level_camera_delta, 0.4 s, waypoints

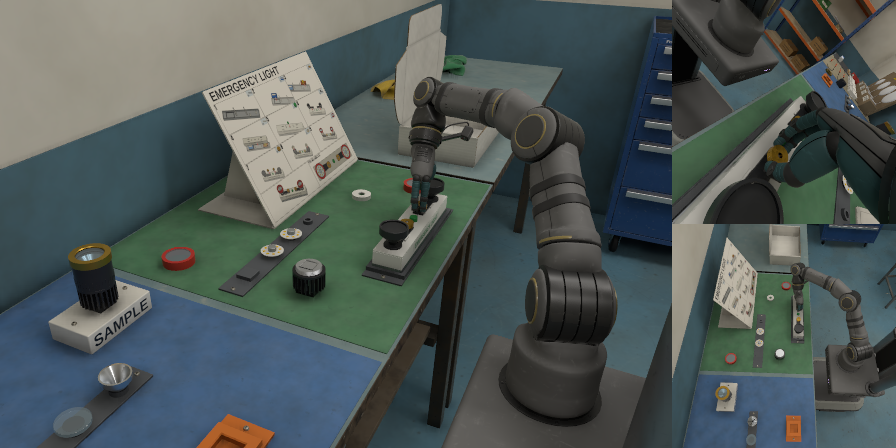R 176 515 1058, 0 100 0, -33 0 -94, 19, tips 14 24 104, 20 55 105, 5 55 104. Base. Camera 1357, 1 47 88, 100 -1 0

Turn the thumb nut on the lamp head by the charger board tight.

R498499499501599500485t500511497i500497500m500496499 B500500500
